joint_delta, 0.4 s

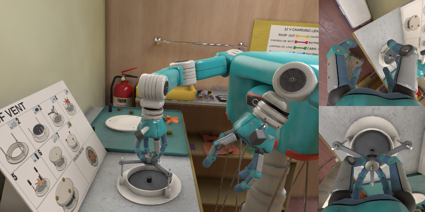R joints 90 2 -64 42 -102 93 -40, 525 49 97, -2 -2 -100, 11 -99 2, 26, tips 0 -19 123, 20 0 122, 0 20 123, -19 0 122. L joints 49 80 -32 130 -100 79 61, 437 293 190, 42 -19 -89, 91 5 42, 90, tips 0 52 124, 51 0 123, 0 -51 123, -51 0 123. Torso joints 388. Base. Camera 727 672 454, -32 -90 -29, -95 31 6

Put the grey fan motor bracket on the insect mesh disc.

R497504499514500501509485t500516492i479500489m500478489r521500489 L500500500500500500500501t500500500i500500500m500500500r500500500 B500500500
